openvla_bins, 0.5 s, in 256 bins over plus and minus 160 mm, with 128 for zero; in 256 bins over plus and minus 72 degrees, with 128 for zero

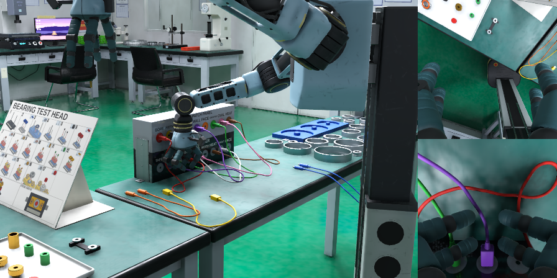R -82 104 1694, 0 97 23, -64 18 -75, 23, tips 19 -20 110, 19 19 109, -19 20 109, -19 -19 109. L -239 -167 1086, 0 97 24, 20 -23 95, 112, tips 19 66 131, 19 -66 131, -19 -66 131, -19 66 131. Base. Camera 538, 0 -97 -24

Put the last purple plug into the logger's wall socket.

152 47 106 128 128 128 47 128 128 128 128 127 128 128 128 129 128 129 128 128 128 128 128 128 128 255 128 128 128 128 128 128 128 128 128 128 128 128 128 128 128
